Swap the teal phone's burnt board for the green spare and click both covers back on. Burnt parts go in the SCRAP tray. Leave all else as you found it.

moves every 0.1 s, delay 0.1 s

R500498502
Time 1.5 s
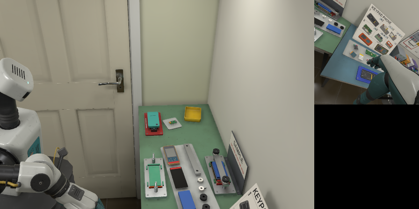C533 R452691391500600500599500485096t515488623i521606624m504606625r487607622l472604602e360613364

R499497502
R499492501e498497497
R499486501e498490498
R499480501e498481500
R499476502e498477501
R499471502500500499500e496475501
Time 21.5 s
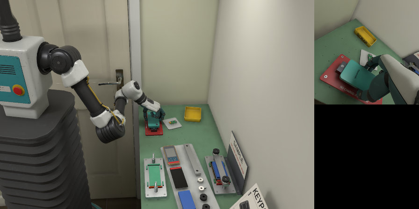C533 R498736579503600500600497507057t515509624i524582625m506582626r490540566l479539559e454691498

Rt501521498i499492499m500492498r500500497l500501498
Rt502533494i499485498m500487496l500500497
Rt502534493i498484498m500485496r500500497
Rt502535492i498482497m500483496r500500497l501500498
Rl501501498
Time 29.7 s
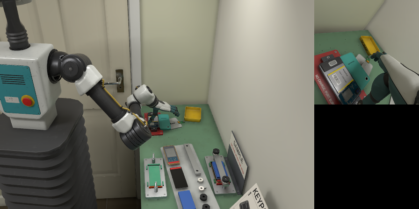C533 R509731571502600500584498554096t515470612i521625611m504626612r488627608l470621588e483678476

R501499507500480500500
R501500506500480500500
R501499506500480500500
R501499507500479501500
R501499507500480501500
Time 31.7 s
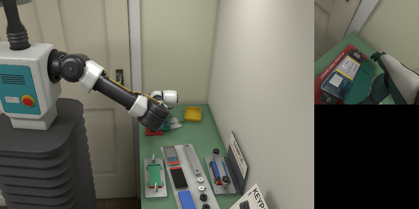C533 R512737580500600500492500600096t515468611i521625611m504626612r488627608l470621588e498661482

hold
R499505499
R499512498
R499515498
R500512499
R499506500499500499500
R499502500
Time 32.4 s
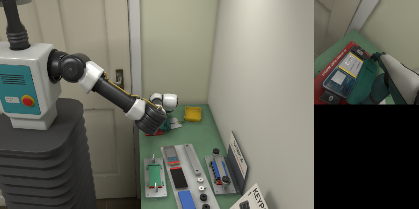C533 R512742579500600500492500600096t515468611i521625611m504626612r488627608l470621588e495667482

hold
Rt500504502i500493505m500493505r500494505l502496504
Rt500510506i500488508m500488508r500488509l502491509
Rt500508506i500498501m500499500r500493505l501495505
Rt500505503i500499500m500501499r500496503l500496504
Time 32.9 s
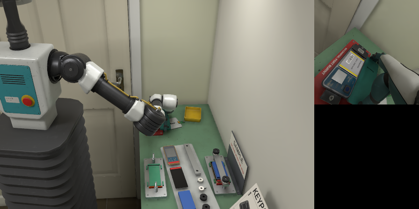C533 R512743579501600500492501600096t515473614i521618617m504618618r488619614l472616593e494668483

Rt500508503i500498500m500501497r500498501l500499501
Rt500509503i500496502m500498500r500498501
Ri500495502m500497501r500497501
Rt499508504i500494503m500498502l500499501
Rm500497502
Rl500498501
Rt499509503i500494503
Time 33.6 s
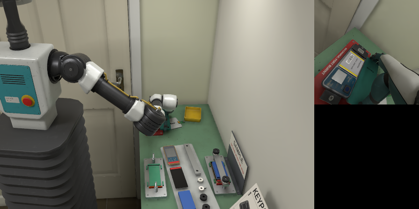C533 R512743579501600500492501600096t515476616i521619615m504619616r487619615l472613596e494668483

Rm500498501
R499497500
R499494501
R500490501
R502488501
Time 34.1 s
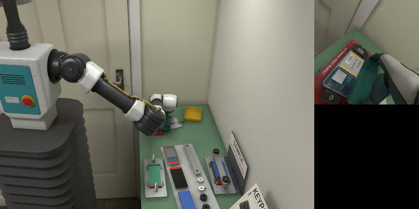C533 R512742579501600500492501600096t515477616i521619616m504620616r487619614l472612596e495666483

R503490500
hold
hold
hold
hold
R507497494
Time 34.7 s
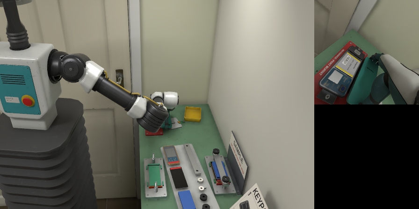C533 R513739579501600500492501600096t515477616i521619616m504620616r487619614l472612596e497663482

R517495487
R529494478500501500500
R535493475t499508504m500499500r501496502
R540494474500502500500
R542494476500503500500
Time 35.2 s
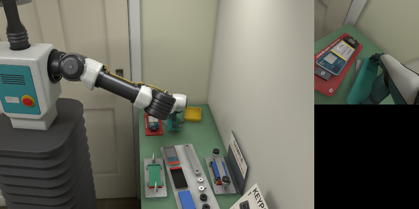C533 R527737570500600500493500600096t515476616i521619616m504620616r488619615l472612596e506645483

R542496478500505500500
R542497481499507500500
R544499482499508500500
R543500483500508500500
R534507486500506500500t501510503i499495502r500496502
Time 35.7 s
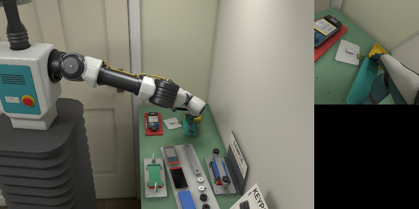C533 R549737561500600500504500600096t515476616i521619616m504620616r488619615l472612596e507642486

R522514490500504500500
R509517495
R502513498t499508504i500494503r500495502
R498507500
hold
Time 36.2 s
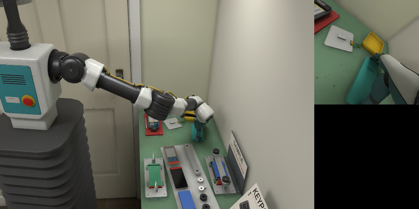C533 R555744558500600500507500600096t516476616i521619616m504620616r487618615l472612596e503654488

R498498500500501499500t498509504r501495502
R499497500
hold
hold
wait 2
R497497500
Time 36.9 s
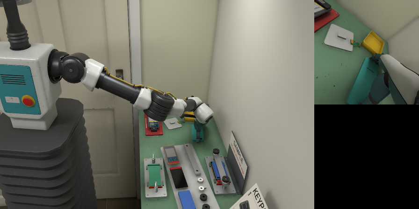C533 R555744558501600500508500600096t515476616i521619616m504620616r488618615l472612596e503655488

hold
hold
Rt500510504i500496502
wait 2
Rt500505502i500498501r500498501
Rt499500500i500499500m500499500r500499500
Rt498498498i500502498m500502498r500502498l500502498
Rt496496497i500504496m500505496r500504497l500504496
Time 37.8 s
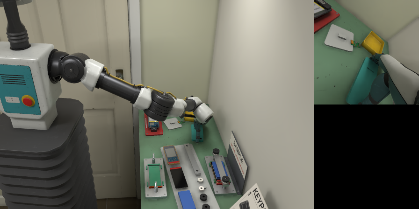C533 R555744558501600500508500600096t515476616i521620615m504620616r487619615l472612596e503654488

Rt498495497m500505496r500504497l500505496
Rt501496498i500503498m500502499
Rt502496498r500504497l499506495
Rm500500501
Rr500502498
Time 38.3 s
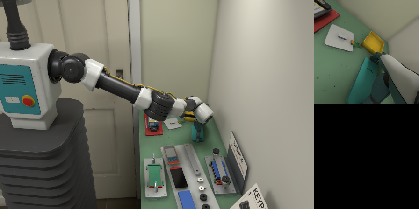C533 R555744558501600500508500600096t514469612i521624612m504624613r487625610l471619590e503654488

hold
hold
R498492500
R498486500
R499478500
R498474500
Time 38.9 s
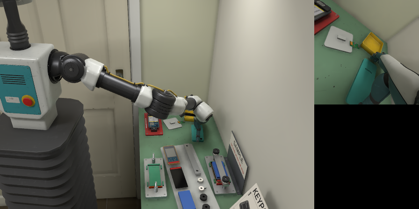C533 R555740558501600500508500600096t514468612i521624612m504624613r487626609l470621588e505649487

R498474500
R498478500
R498486500
hold
hold
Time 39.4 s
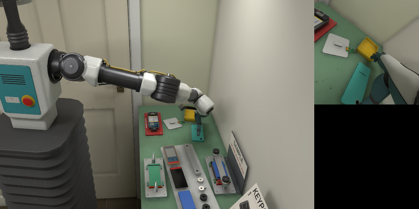C533 R555733558501600500508500600096t514468612i521624612m504624613r487626609l470621588e509636488

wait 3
R498497499
hold
hold
R498497499
hold
hold
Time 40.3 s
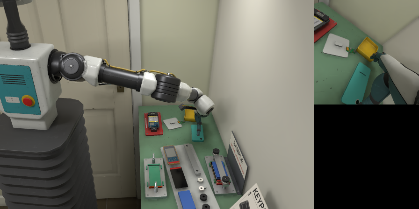C533 R555733558501600500508500600096t514468612i521624612m504624613r487626609l470621588e509636488

Rt501501500i500499501m500499500
Rt501504503i498495504m500488504r500491504l500498502
Rt502510508i496489509m500444497r500455506l501482513
Rt501515510i495484510m501428477r501423483l505441513
Rt501515508i496485508m502439462r502428460l508423486
Rt499510504r500460453l506440459
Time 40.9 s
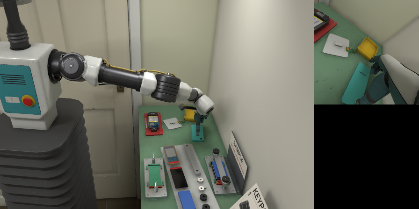C533 R555733558501600500508500600084t516482621i517609622m505553595r489552597l475564602e509636488

Rr500489474l504474461
Rm501498493l501497479
Rm501498494r501500498
R495497502500498500500t500516502i500489502r501500496l500500496
R490498507500494500500t500517501
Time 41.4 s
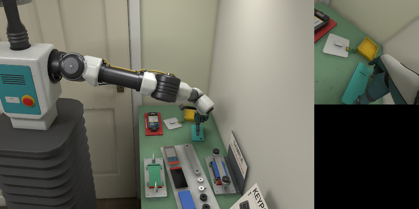C533 R554733558501600500507500600068t515490624i515603625m506544575r490541568l479539561e509636488

R485499512500491500500t500515498i500487500
R483499515500489500500t500509493i500489493
R483499516500489500500t501511485i500489488
R483499516500489500500t501510485i501488483
R483500515500489500500t501511489i501490488
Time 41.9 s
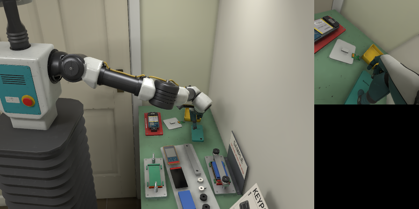C533 R548733565500600500491500600033t516514612i516581614m506543574r490540566l478539559e507644488

R483500515500488500500t500504495i501491494
R484500515500488500500t499502498i500497499
R484499516500489501500t499501499
R484499516500489501500t500505499i500497499m500500498r500500498l501501499
R483500515500489500500t500501500i500498500m500501500r499500500l501500500
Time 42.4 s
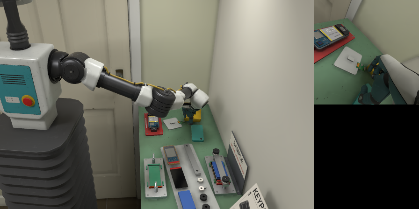C533 R541734572500600500472500596023t516520606i516573608m506543574r490540566l478539559e503654493

R483500515500489500500t501502500i501496499m500500499r500500499l500500499
R483500515500489500500t501501500i500500501m500500501r500500501l500500501
R485501514500490500500t500501500i500498500r500500499
R488505512500492500500t500501500i500501500r500500501
R491508508500494500500
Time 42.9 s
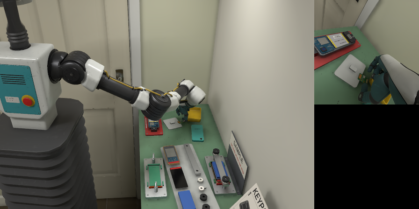C533 R534735579500600500456500590019t517522606i517570608m506543574r490540565l479539560e499662500

R494509504
R497507501
hold
hold
hold
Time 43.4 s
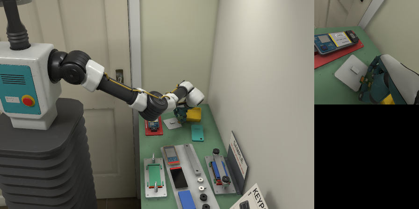C533 R533739580500600500454500589020t517523606i517571607m506543574r490540566l479539560e497665503

hold
hold
hold
R499499500
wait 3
R499504500
R498509500
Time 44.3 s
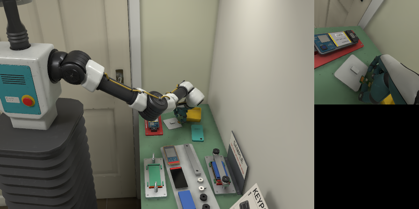C533 R533739581500600500454500589020t517523606i517571607m506543574r490540566l479539560e497666504

R498512500
R498509500
R498508499
R498506499
hold
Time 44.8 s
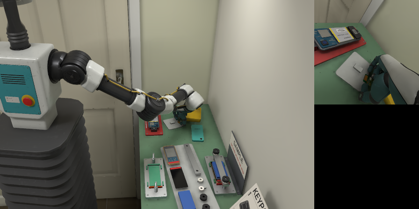C533 R533745581499600500454500589020t517523606i517571607m506543574r490540566l479539560e494669507

hold
hold
Rt501511500i501489501
Rt500502500i500499500r500500499l500500499
R499499499t500504499i500497499m500500497r500500497l500500497
Rt500502499i500499499l501500497
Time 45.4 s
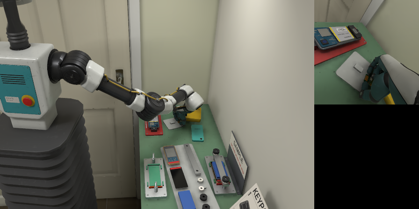C533 R533745581500600500454500589012t517528606i518566607m506543574r490540566l479539559e494669508

Rm500500497r500500497
Rm500500497r500500497l501501498
Rt500502500i500497500m500500497l500500498
Rm500500497r500500497l500500498
Rt501502500m500500497r500500497l500500498
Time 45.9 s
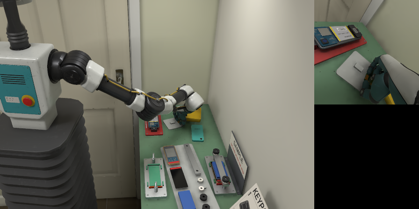C533 R533745581500600500454500589008t517531606i518564607m506544569r490540561l479540555e494669508

Rt501502499i501497499m500500497l500501498
Rt501503499r500501498
Rm500501498l500501499
R498495499l500501499
R498492499r499501499
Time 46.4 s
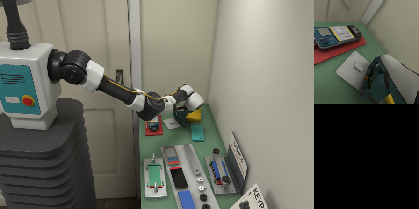C533 R533745581500600500454500589008t518531606i518564607m506544565r490541558l479541553e494669507

R499489499i500496499
R499488500
hold
R498495500
hold
